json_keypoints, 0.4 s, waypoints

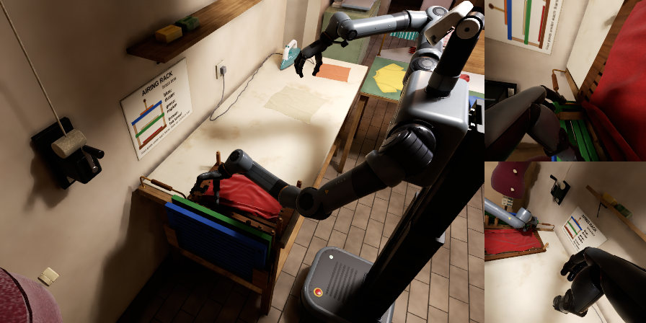R 500 -258 1261, 0 0 -100, 81 58 0, 40, tips 17 19 124, 26 75 125, 6 75 125, -15 75 121. L 686 307 929, 0 60 -80, -99 -10 -8, 71, tips 17 13 122, 29 -106 124, 6 -44 75, -13 -40 67. Base. Camera 169 935 1885, 35 -64 -69, -88 -48 0
{"right": {"points": [500.0, -257.6, 1380.6, 475.8, -274.9, 1260.6, 524.6, -240.2, 1260.7], "thumb": [16.8, 18.7, 123.7], "index": [26.1, 75.3, 124.6], "middle": [5.6, 74.9, 125.0], "ring": [-15.1, 75.5, 121.1]}, "left": {"points": [685.9, 235.6, 1024.9, 641.1, 302.6, 925.0, 731.5, 311.8, 932.2], "thumb": [16.9, 13.0, 121.8], "index": [29.0, -105.6, 123.6], "middle": [5.6, -43.6, 74.9], "ring": [-13.1, -40.2, 66.7]}, "base": [0.0, 0.0, 0.000]}

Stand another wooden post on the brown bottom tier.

{"right": {"points": [500.0, -257.7, 1380.6, 475.7, -275.1, 1260.6, 524.6, -240.3, 1260.6], "thumb": [16.9, 18.6, 123.7], "index": [26.1, 75.4, 125.0], "ring": [-15.2, 75.0, 121.1]}, "left": {"points": [684.8, 239.9, 998.6, 639.2, 309.5, 900.9, 729.5, 318.8, 907.8], "thumb": [16.7, 12.6, 121.6], "index": [29.0, -104.9, 123.5], "middle": [5.6, -43.7, 74.4], "ring": [-13.3, -40.3, 66.4]}}
